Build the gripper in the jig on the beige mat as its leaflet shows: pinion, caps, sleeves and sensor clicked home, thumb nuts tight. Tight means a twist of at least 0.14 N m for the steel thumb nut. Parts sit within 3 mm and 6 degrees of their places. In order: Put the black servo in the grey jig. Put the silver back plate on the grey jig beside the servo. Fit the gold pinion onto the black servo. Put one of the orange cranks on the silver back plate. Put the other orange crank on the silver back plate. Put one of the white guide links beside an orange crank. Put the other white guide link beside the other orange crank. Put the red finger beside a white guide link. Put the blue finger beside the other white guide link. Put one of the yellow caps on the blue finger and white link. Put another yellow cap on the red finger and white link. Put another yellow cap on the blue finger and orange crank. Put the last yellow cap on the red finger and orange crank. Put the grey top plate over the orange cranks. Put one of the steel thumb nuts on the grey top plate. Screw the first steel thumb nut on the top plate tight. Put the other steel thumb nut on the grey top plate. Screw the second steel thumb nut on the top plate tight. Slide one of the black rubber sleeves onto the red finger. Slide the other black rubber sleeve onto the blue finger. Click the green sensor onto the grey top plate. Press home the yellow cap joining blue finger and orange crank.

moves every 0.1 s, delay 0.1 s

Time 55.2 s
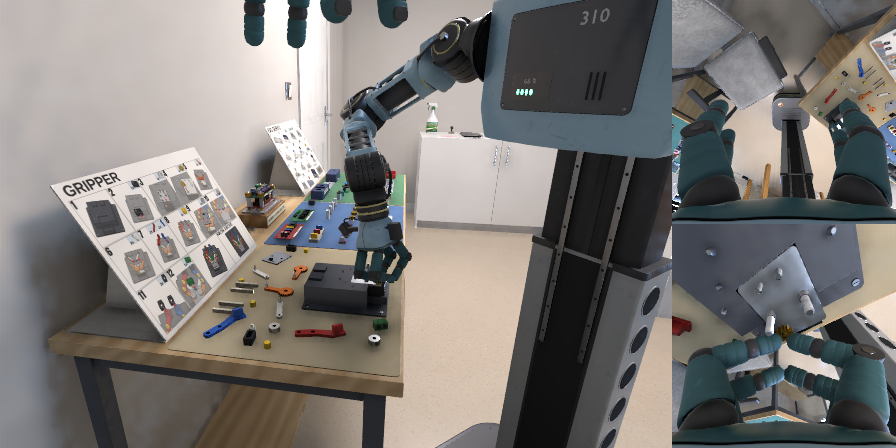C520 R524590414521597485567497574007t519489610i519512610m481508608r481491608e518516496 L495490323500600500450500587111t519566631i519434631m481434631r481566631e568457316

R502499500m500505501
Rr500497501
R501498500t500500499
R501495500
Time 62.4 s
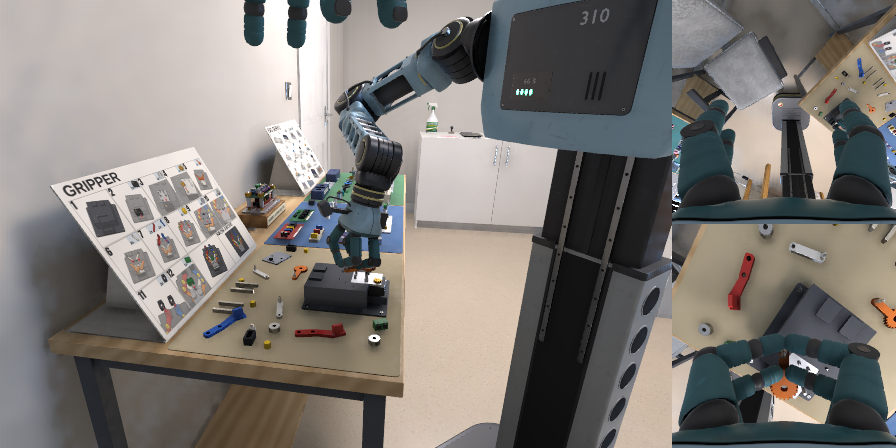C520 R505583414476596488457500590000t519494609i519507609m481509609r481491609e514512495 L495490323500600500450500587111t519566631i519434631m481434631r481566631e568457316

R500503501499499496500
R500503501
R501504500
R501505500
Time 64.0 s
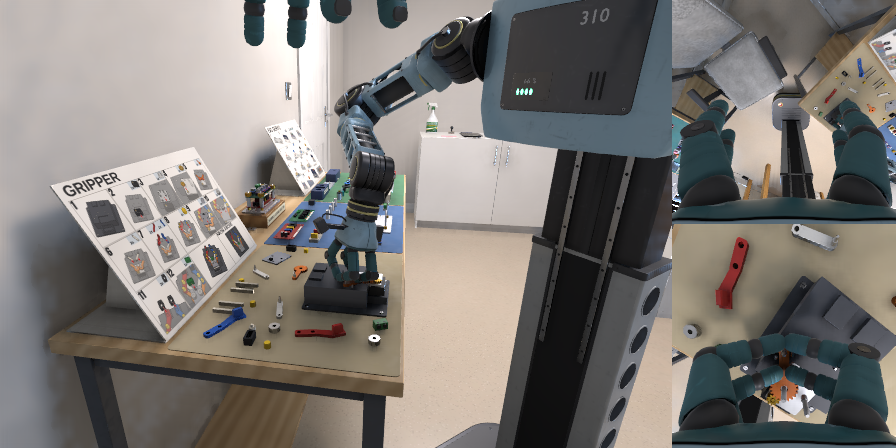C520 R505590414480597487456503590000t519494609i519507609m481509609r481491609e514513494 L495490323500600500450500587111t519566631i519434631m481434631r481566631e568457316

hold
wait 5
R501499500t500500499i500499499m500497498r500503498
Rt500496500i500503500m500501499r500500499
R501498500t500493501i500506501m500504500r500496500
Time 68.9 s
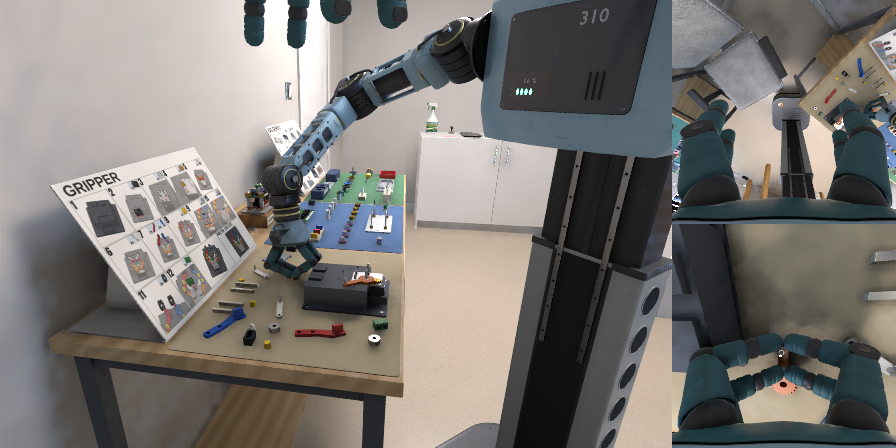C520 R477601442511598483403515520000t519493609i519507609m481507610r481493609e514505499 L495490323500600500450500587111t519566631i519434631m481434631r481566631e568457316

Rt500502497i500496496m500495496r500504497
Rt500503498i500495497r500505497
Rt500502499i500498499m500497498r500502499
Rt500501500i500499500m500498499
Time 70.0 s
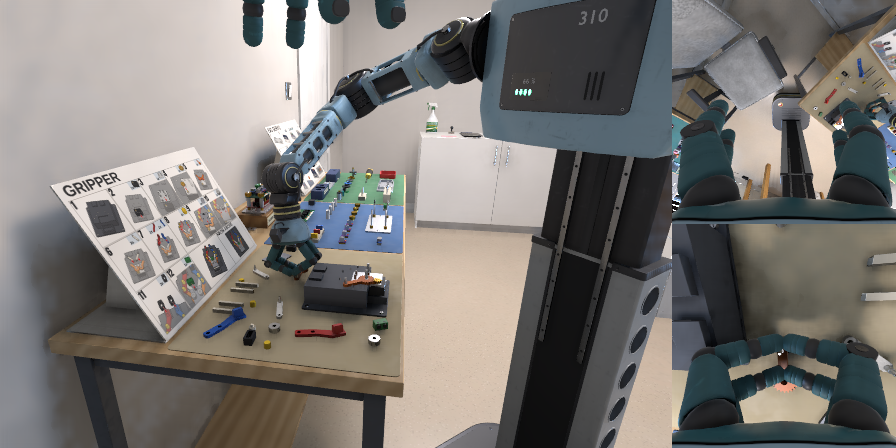C520 R478598442511598484403514520000t519493609i519506608m481507608r481494608e515502501 L495490323500600500450500587111t519566631i519434631m481434631r481566631e568457316

R510450498500518500500
R518459496500534500500m500498499
R525472494500548500500
R531486492499557499500
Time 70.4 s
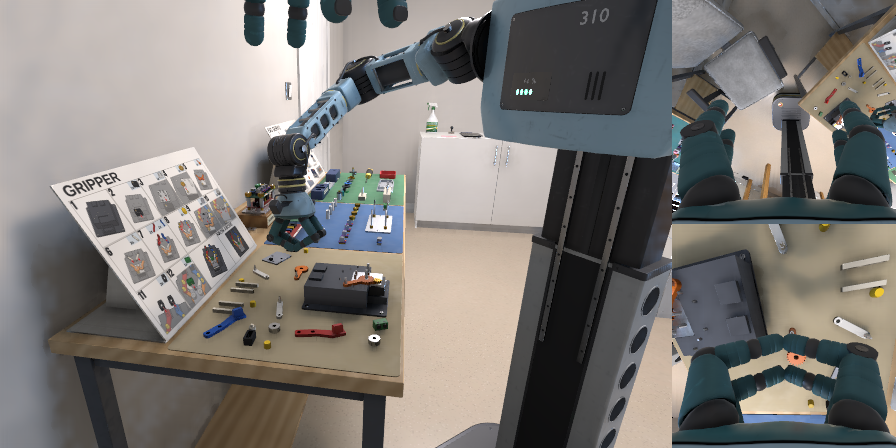C520 R481583441505598482411513544000t519493609i519506608m481507609r481494608e519493507 L495490323500600500450500587111t519566631i519434631m481434631r481566631e568457316

R533493492499560499500i500499499
R533498492498561499500
R532499491499561500500
R533500491499561500500
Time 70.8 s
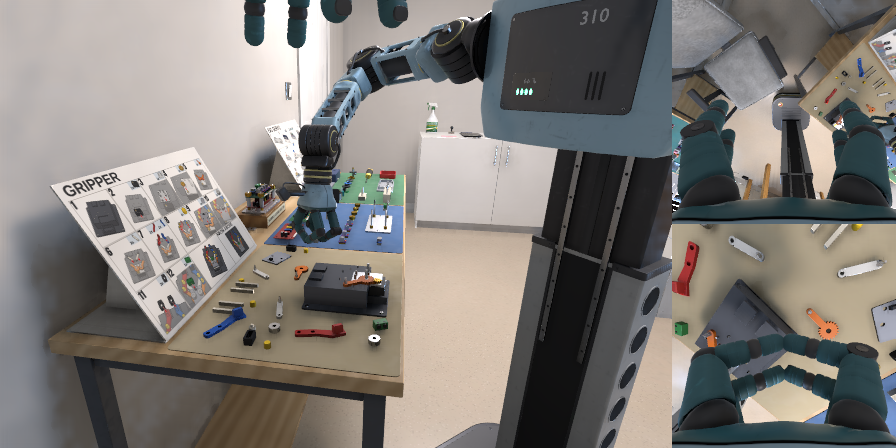C520 R490581439494598482452513587000t519493609i519506608m481507609r481494608e522490510 L495490323500600500450500587111t519566631i519434631m481434631r481566631e568457316

R533499490499561500500
R532499491499559501500
R530500491499556501500
R526501492499549500500
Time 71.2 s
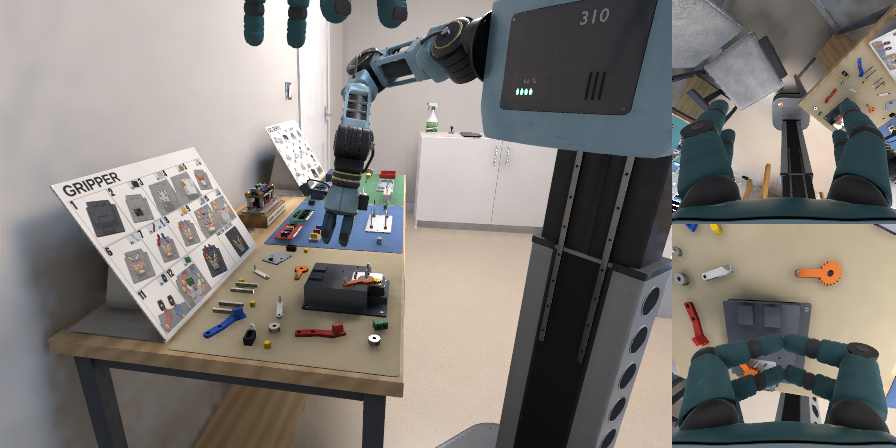C520 R501581436482598490528514595000t519493609i519506608m481507609r481494608e521494509 L495490323500600500450500587111t519566631i519434631m481434631r481566631e568457316

R522502494499540500500
R515504496500526500500e493515491
R509507498501515500500
hold
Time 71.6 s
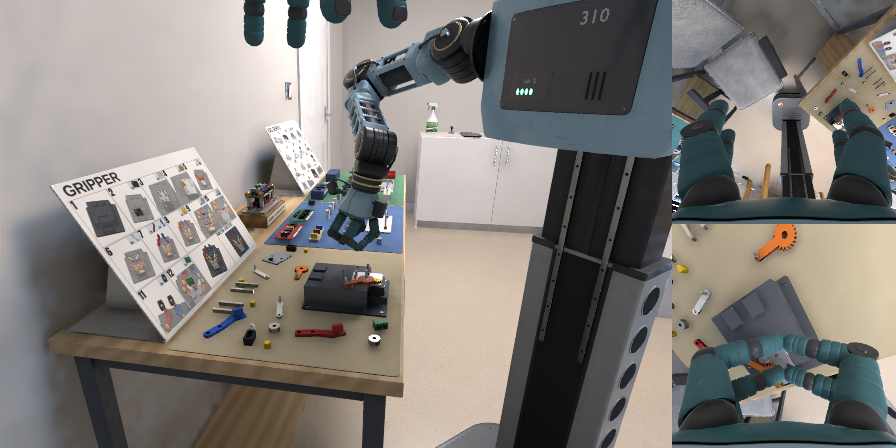C520 R508582434479598498565515574000t519493609i519506608m481507609r481494608e519500505 L495490323500600500450500587111t519566631i519434631m481434631r481566631e568457316

hold
R501500500500500500500
hold
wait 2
Ri500498499m500497499r500502499
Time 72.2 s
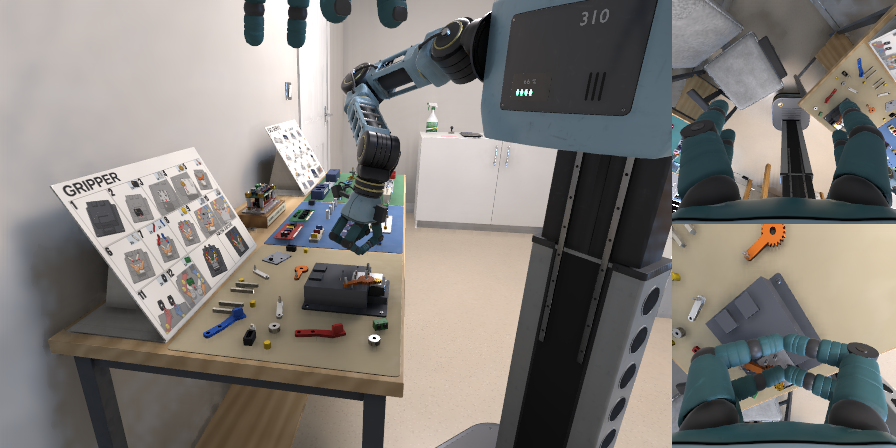C520 R508583434479598500568515572000t519493609i519506608m481506609r481493608e518500505 L495490323500600500450500587111t519566631i519434631m481434631r481566631e568457316

hold
Rm500498499r500501499
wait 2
R502495499i500499499m500499498r500501499
R500492500500501500500t500498500i500502500m500503499r500498500
R493493501498508496500t500493500i500507500m500507500r500493500
R483499504495516491500t500493501i500508501m500508501r500492501
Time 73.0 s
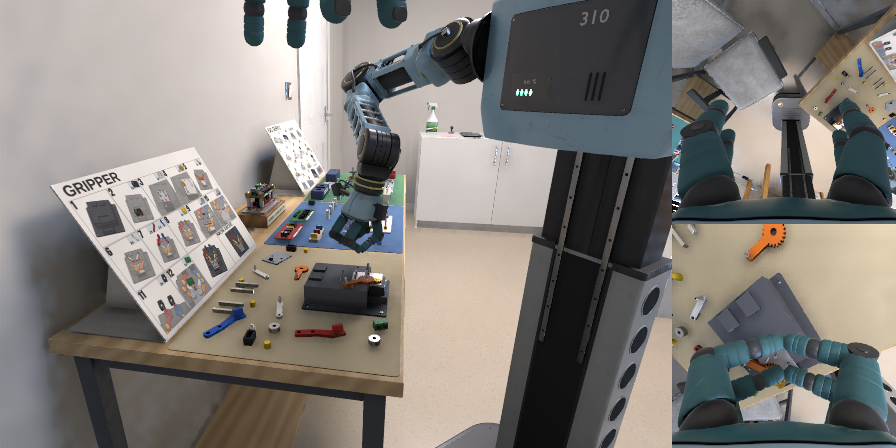C520 R508581434480598500569514571001t519491609i519508608m481509608r481491608e518499505 L495490323500600500450500587111t519566631i519434631m481434631r481566631e568457316

R473505506491525486500r500494501
R464509509487532483500
R458511510483537482500t500499500
R454511511480540482500
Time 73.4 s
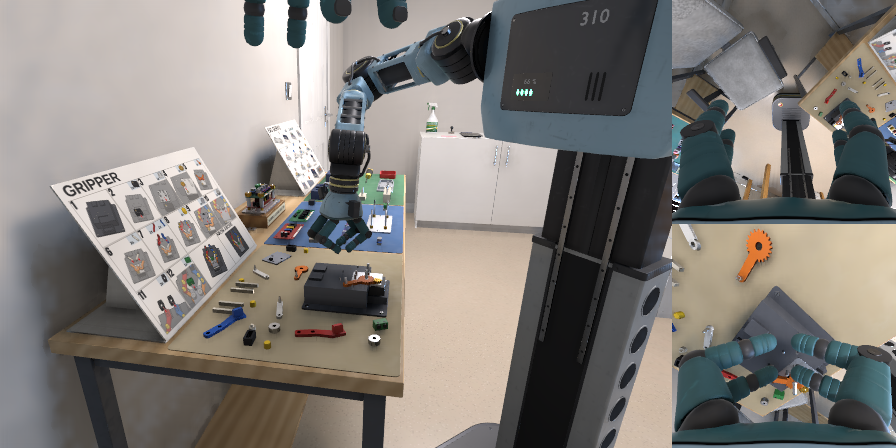C520 R497584436497600491591506542012t519486610i519514609m481515609r481486609e519495507 L495490323500600500450500587111t519566631i519434631m481434631r481566631e568457316

R454511511478539485500
R456512511478537488500
R464515510481531493500
R473519508486524496500
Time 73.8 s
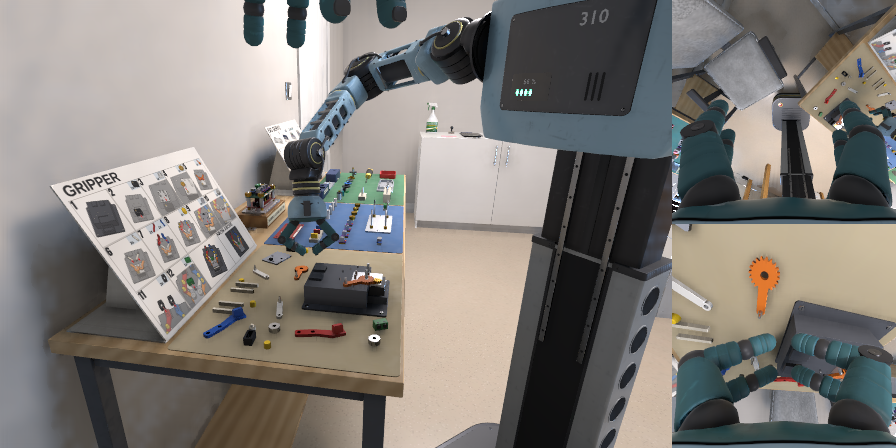C520 R484588439504595469600496503013t519485609i519514609m481515609r481486609e520494508 L495490323500600500450500587111t519566631i519434631m481434631r481566631e568457316

R485519505492514499500
R494516503
R500510500
hold
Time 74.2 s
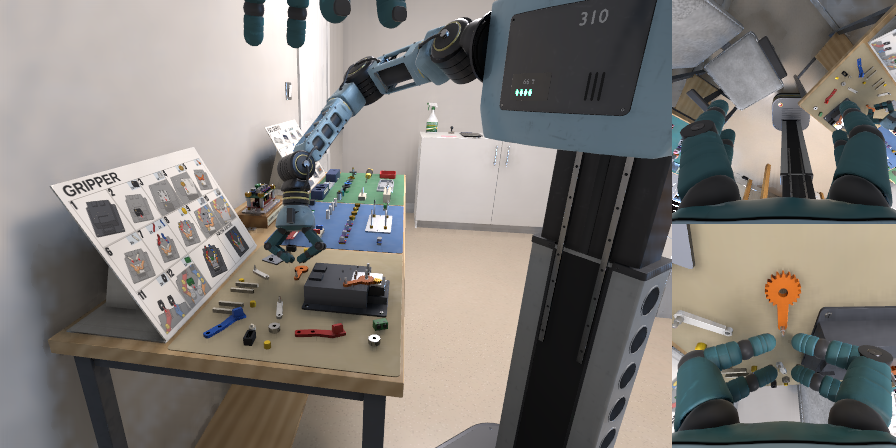C520 R478594441500591459599494487013t519485609i519514609m481515609r481486609e520497507 L495490323500600500450500587111t519566631i519434631m481434631r481566631e568457316

R502501500500500500500
R502499500
hold
hold
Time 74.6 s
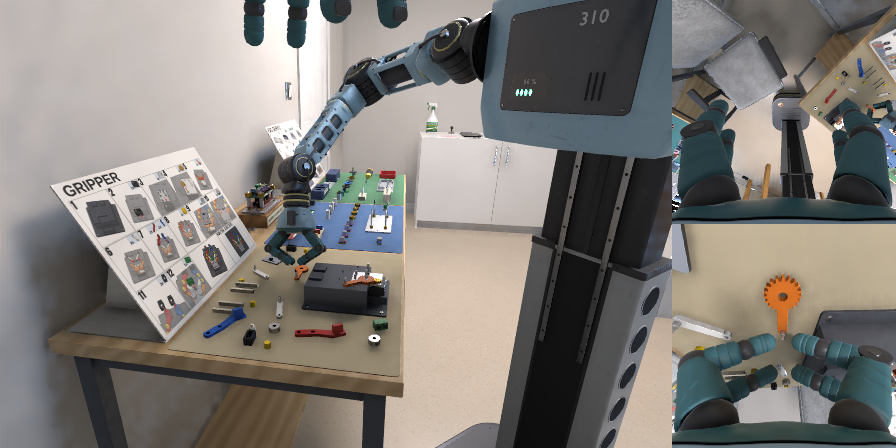C520 R478595441501591459599494487013t519485609i519514609m481515609r481486609e520497507 L495490323500600500450500587111t519566631i519434631m481434631r481566631e568457316

hold
R501502500
R501506500
R502510500
R502513500
R502512500
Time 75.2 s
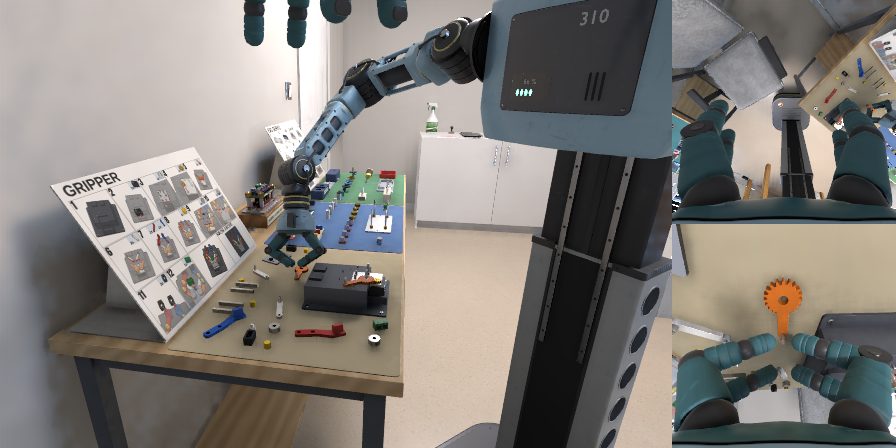C520 R478597441501591459599494487013t519485609i519514609m481515609r481486609e519499506 L495490323500600500450500587111t519566631i519434631m481434631r481566631e568457316

R501510500t500505500i500495500m500495500r500505500
R501506500
R502503499t500505500i500495500m500495500r500505500
R502502500t500505500i500495500m500495500r500505500
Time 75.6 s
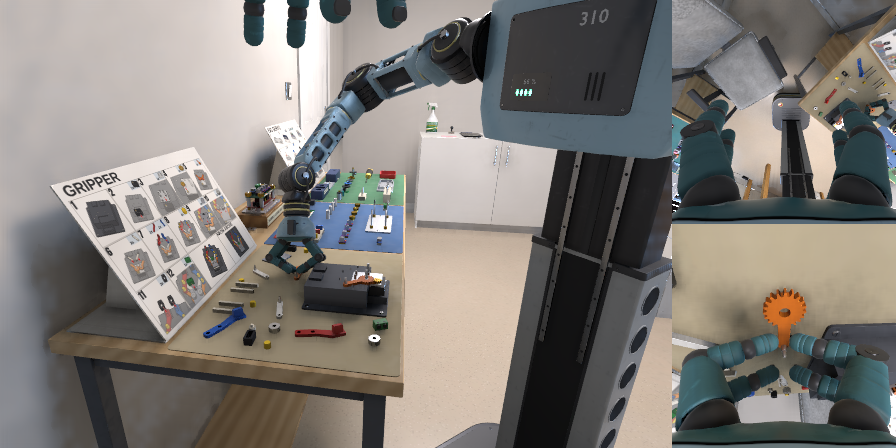C520 R478600441501591459599493487005t519490609i519511609m481511609r481489609e519501505 L495490323500600500450500587111t519566631i519434631m481434631r481566631e568457316

Rt500505500i500495500m500495500r500505500
Rt500505500i500495500r500505500
Rt500501498i500498498m500501500r500501499
Rt500502497i500495495m500499498r500502497
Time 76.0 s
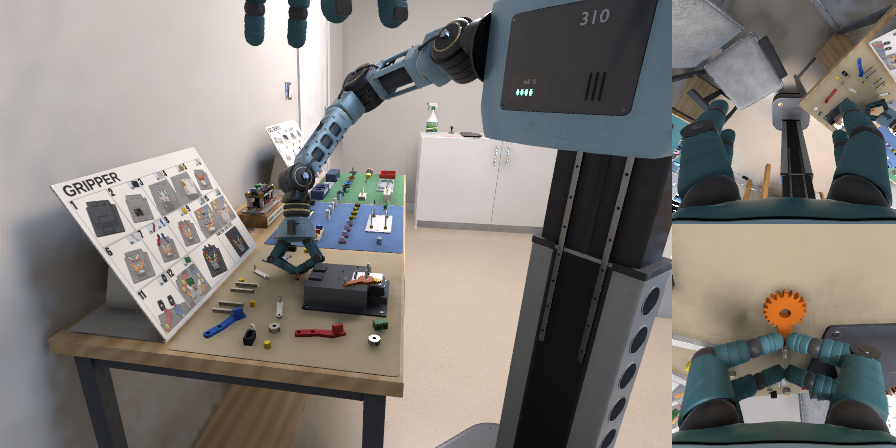C520 R478600441501591459599493487001t519492611i519509611m481507609r481494610e519501505 L495490323500600500450500587111t519566631i519434631m481434631r481566631e568457316

Rt500504496i500493494m500497497r500504496
Rt500504497
Rm500497499r500503498
R502498500
R502495500
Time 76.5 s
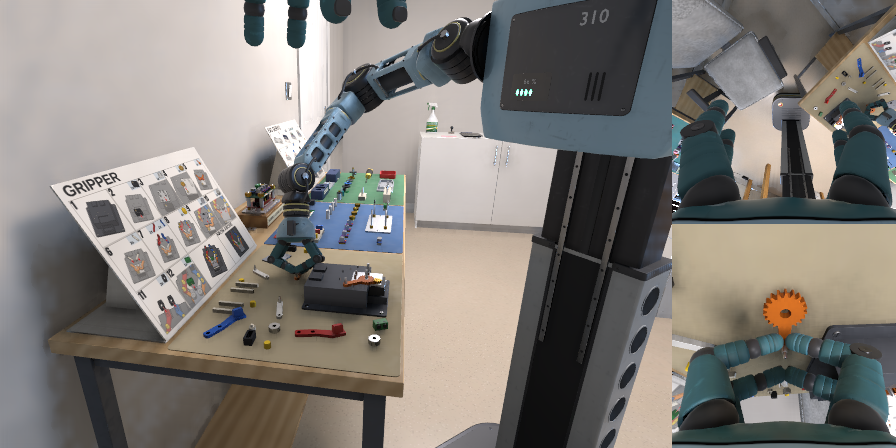C520 R478600441501591459599493487001t519492609i519509610m481507607r481495608e519501505 L495490323500600500450500587111t519566631i519434631m481434631r481566631e568457316

R502493500
R501491500
hold
R501496500
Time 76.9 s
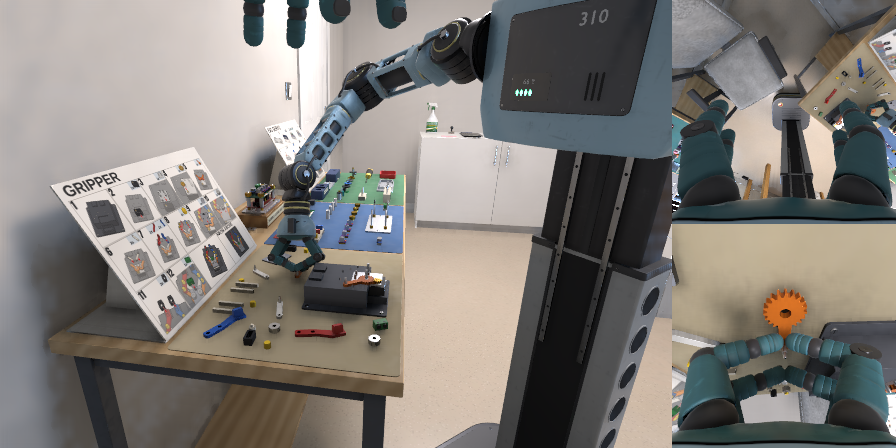C520 R478598441501591459599494487001t519492609i519509610m481507608r481494608e519499506 L495490323500600500450500587111t519566631i519434631m481434631r481566631e568457316

hold
hold
R501493500
R502486500
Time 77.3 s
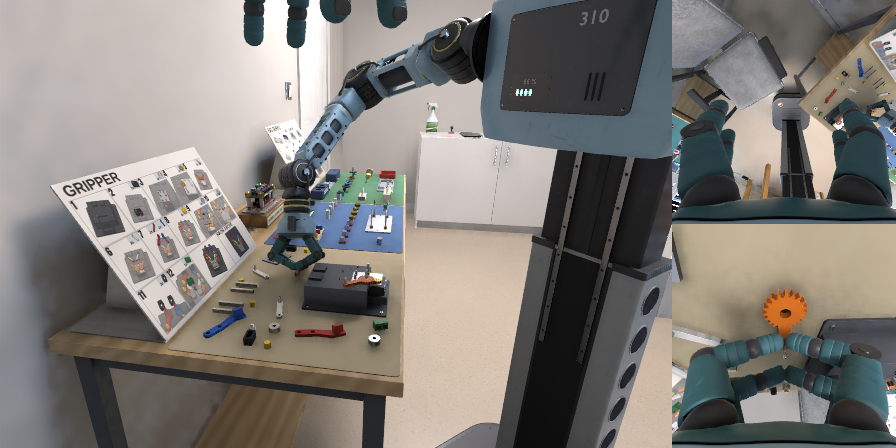C520 R478598441501591459599494487001t519492609i519509610m481507608r481494608e519499506 L495490323500600500450500587111t519566631i519434631m481434631r481566631e568457316

R502473499500498500500
R503464499500494500500
R505460498500479500500
R509463498500462500500
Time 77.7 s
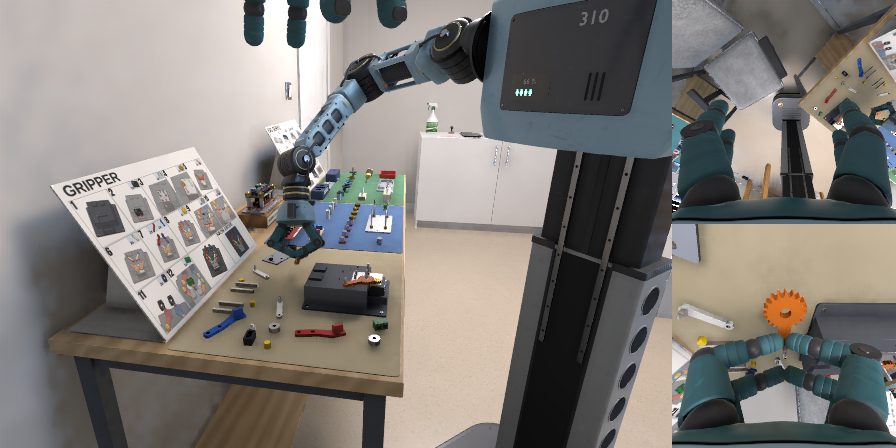C520 R479587441503591460600494494001t519492609i519509610m481507608r481494608e521493509 L495490323500600500450500587111t519566631i519434631m481434631r481566631e568457316

R512472496500447500500
R514483495500439499500
R515491494500435499500
R516495494500434499500e479523474
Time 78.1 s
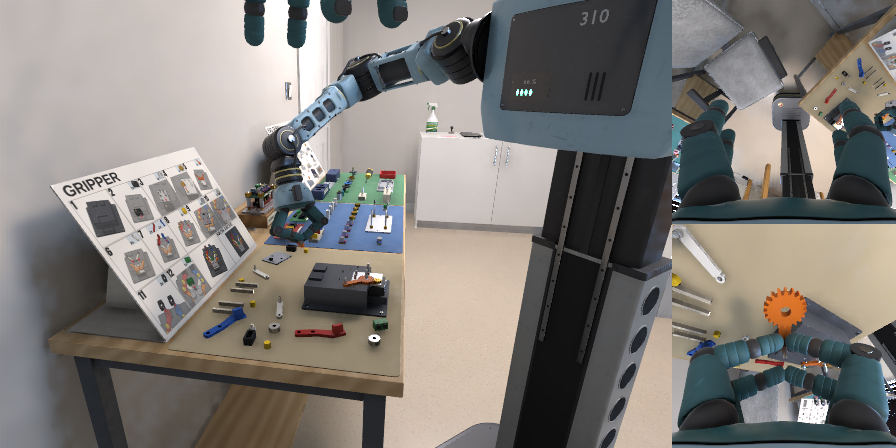C520 R483580440527591470583494556001t519492609i519509610m481507608r481494608e518497505 L495490323500600500450500587111t519566631i519434631m481434631r481566631e568457316

R517497494500433499500
R517498494501433500500
R518499494501433500500
R518499494501434500500
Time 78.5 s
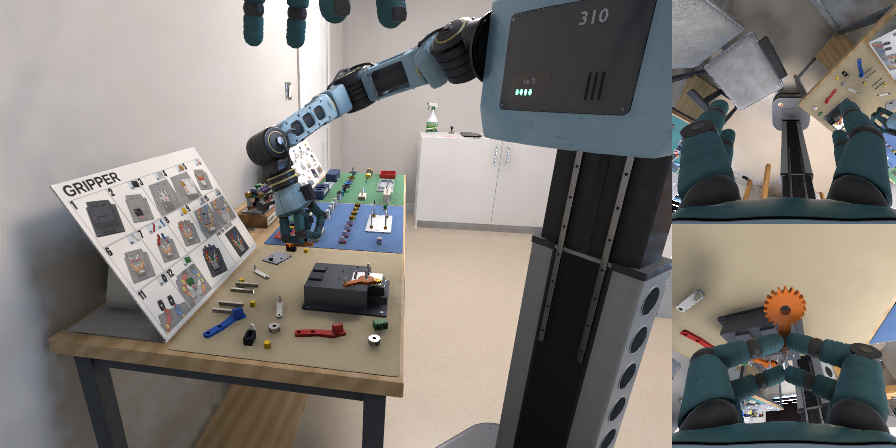C520 R488579439540591493529494595001t519492609i519509610m481507608r481494608e513501499 L495490323500600500450500587111t519566631i519434631m481434631r481566631e568457316

R518500494501434500500
R518500494501434500500
R519500495501434500500
R520499495501434500500
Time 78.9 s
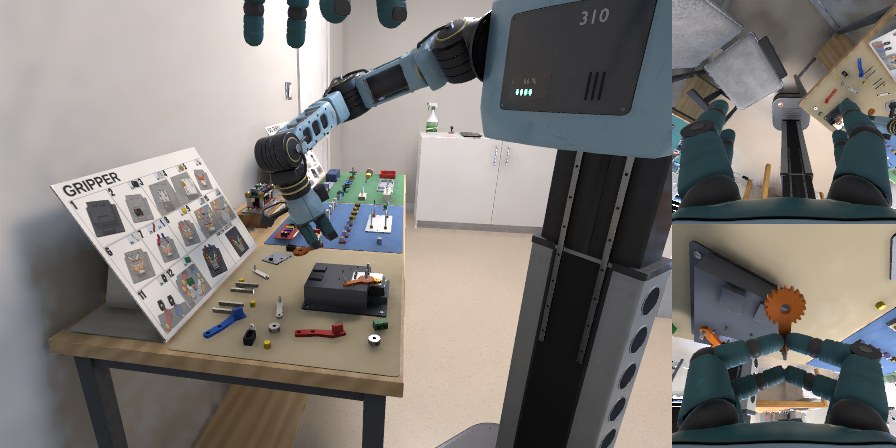C520 R494579438530591527445494583001t519492609i519509610m481507608r481494608e508507490 L495490323500600500450500587111t519566631i519434631m481434631r481566631e568457316

R520499495501434500500t500503498i500493494m500497498
R520499496501435500500
R520499496501435500500
R521500497501435500500
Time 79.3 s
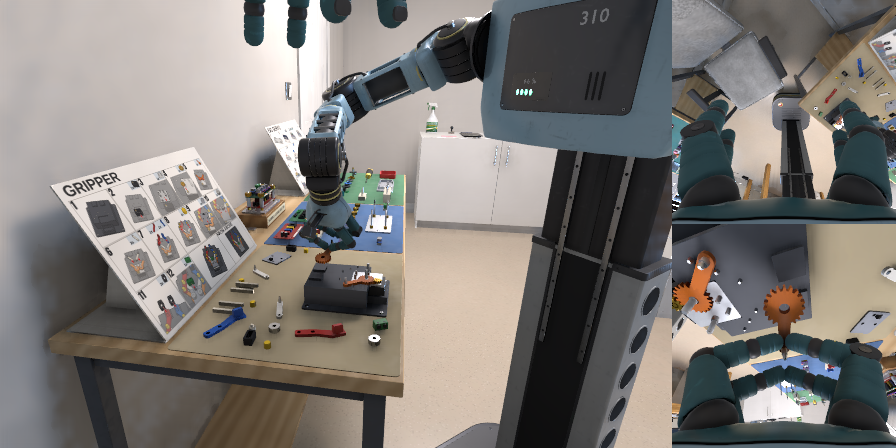C520 R500579437502591541403493521001t519492610i519509610m481507608r481494608e507508487 L495490323500600500450500587111t519566631i519434631m481434631r481566631e568457316

R520500497500436500500
R520500498500438500500
R517500498500445500500
R515501499501454500500
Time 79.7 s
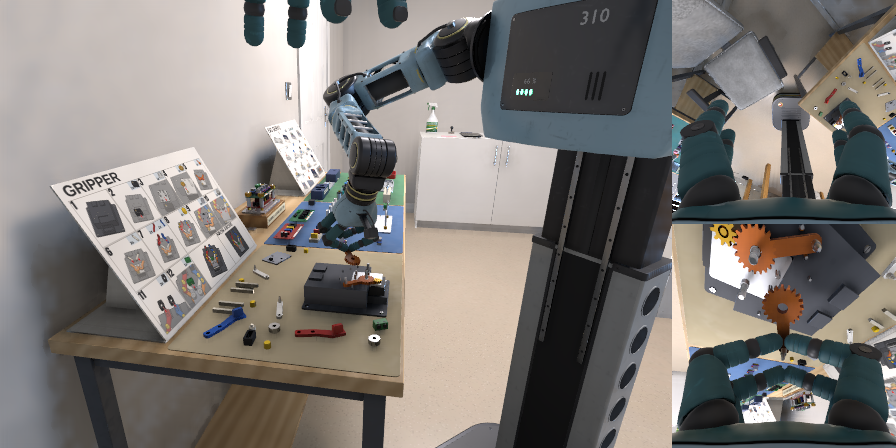C520 R505579436474591532414493450001t519491610i519508609m481507608r481494608e508507490 L495490323500600500450500587111t519566631i519434631m481434631r481566631e568457316

R510504499501469500500
R506506499500482499500
R503505499
Ri500496497m500499499r500501499
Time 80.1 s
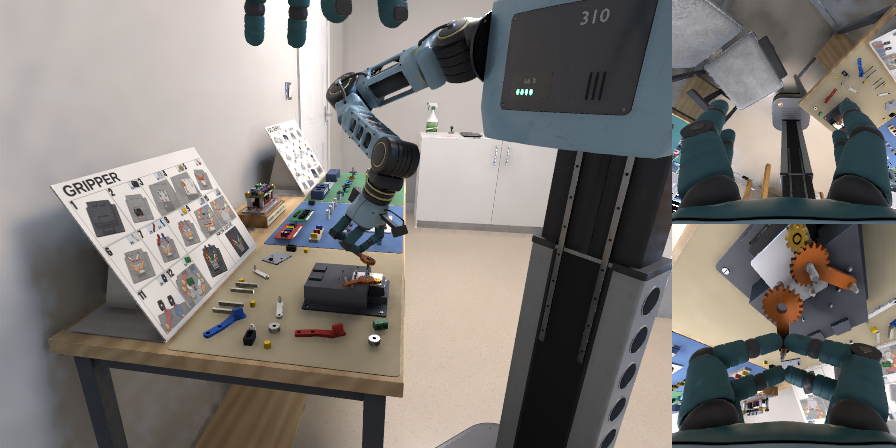C520 R508581435466591523432493427001t519491610i519508609m481507608r481494608e509506492 L495490323500600500450500587111t519566631i519434631m481434631r481566631e568457316

R501501500500500500500t500503498i500497498m500499500
hold
Rm500499500r500501499
R502499500
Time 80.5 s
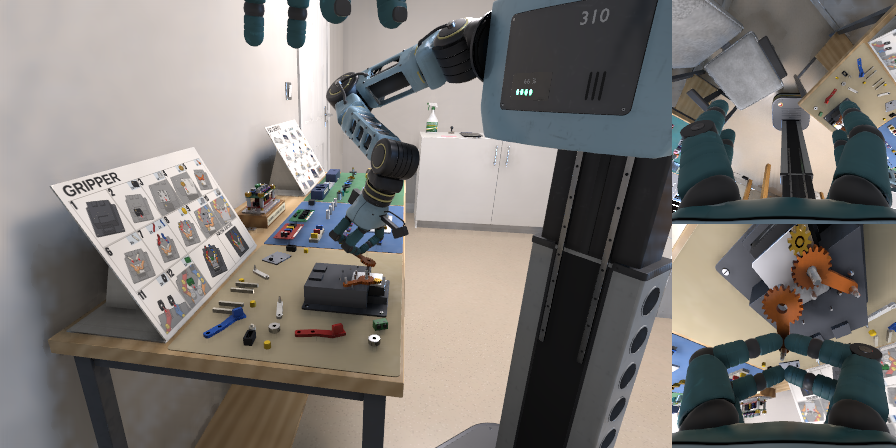C520 R508581435466591523432493427001t519491610i519508609m481507608r481494608e509506492 L495490323500600500450500587111t519566631i519434631m481434631r481566631e568457316

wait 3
R501500500500500498500
R501500500500501496500
R500501500500502494500
R500501500499503494500
R500501501499503494500
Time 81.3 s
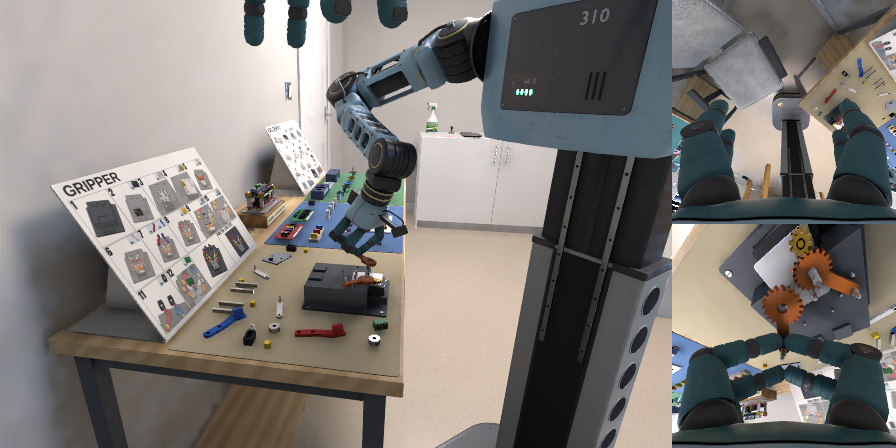C520 R508582435470592523431496428001t519491610i519508609m481507608r481494608e509506493 L495490323500600500450500587111t519566631i519434631m481434631r481566631e568457316

R501501500499503493500t500504497i500497499
R502501500500503493500
R502501500500502493500
R502502500
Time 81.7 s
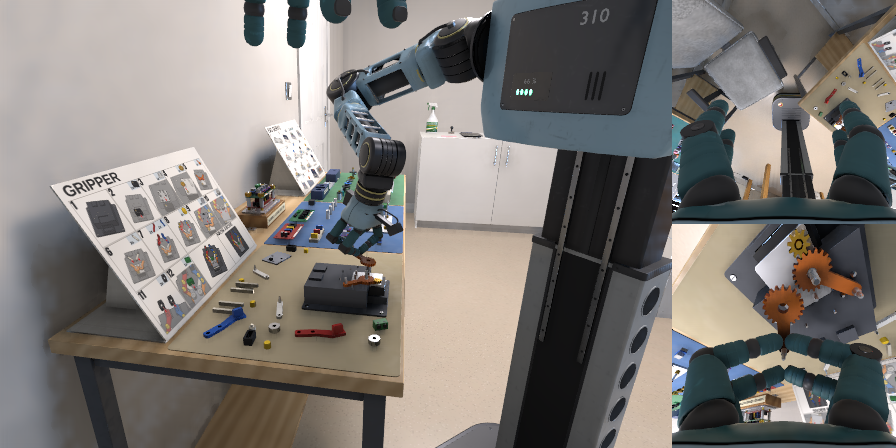C520 R508582435479595524428502431001t519492609i519509610m481507608r481494608e509505493 L495490323500600500450500587111t519566631i519434631m481434631r481566631e568457316

R501503500
R501505500
R501506500
R501507500
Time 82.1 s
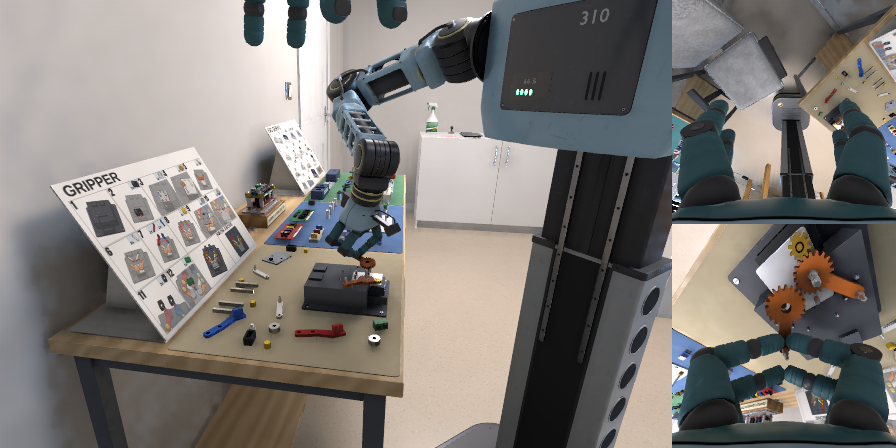C520 R508584435482595524428504431001t519493609i519510611m481507608r481494608e509505493 L495490323500600500450500587111t519566631i519434631m481434631r481566631e568457316

R501508500t500502499i500495496
R501508500
R501508500
R500506500500501500500
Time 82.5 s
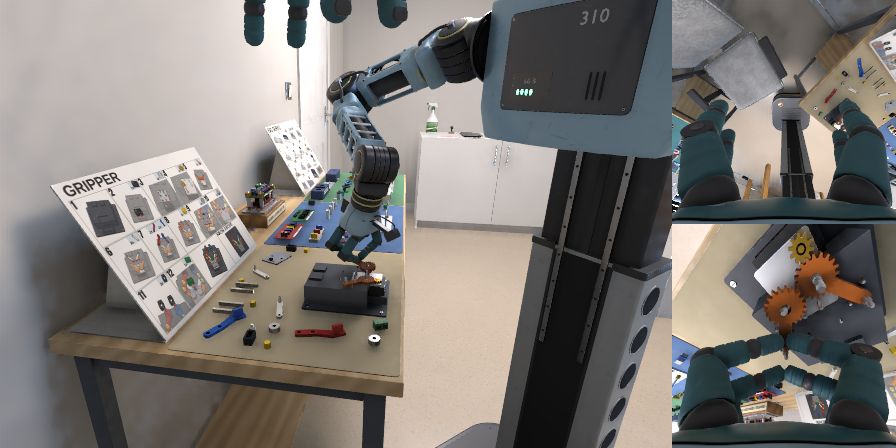C520 R508586435482596524428504431001t519492609i519510611m481507608r481494608e509506493 L495490323500600500450500587111t519566631i519434631m481434631r481566631e568457316

R499505500
R499504500
R500503500
R501503500
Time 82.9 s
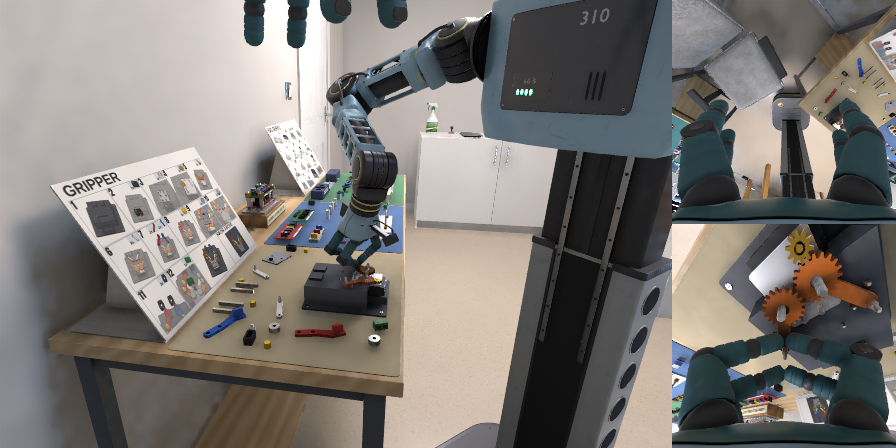C520 R507589435483596524427504432001t519492610i519509610m481507608r481494608e509507492 L495490323500600500450500587111t519566631i519434631m481434631r481566631e568457316

R501503500
R501503500
R501503500
hold
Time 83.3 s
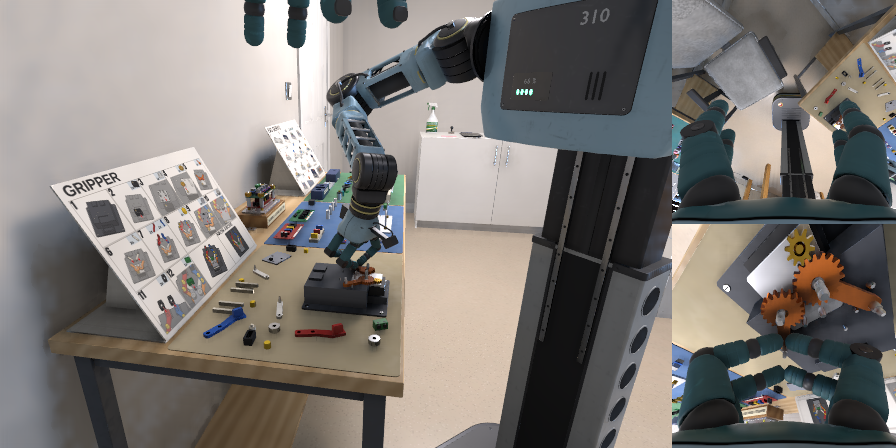C520 R507590435483596524427504432001t519492610i519509609m481507608r481494608e509507492 L495490323500600500450500587111t519566631i519434631m481434631r481566631e568457316

Rm500498499r500502499
Ri500495497
Rt500504498m500498498r500503498
Ri500494496m500497498
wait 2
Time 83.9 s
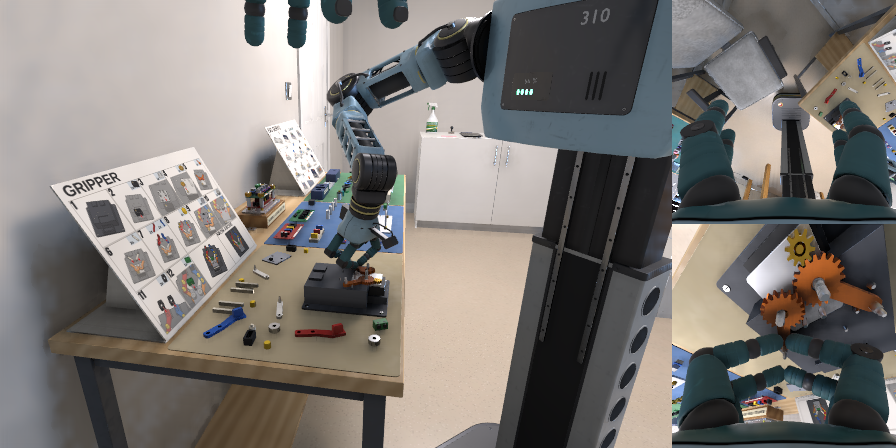C520 R507590435483596523427504432001t519492609i519509609m481507608r481494608e509507492 L495490323500600500450500587111t519566631i519434631m481434631r481566631e568457316

hold
R502502499
R502502500
hold
R501502500
R500500500
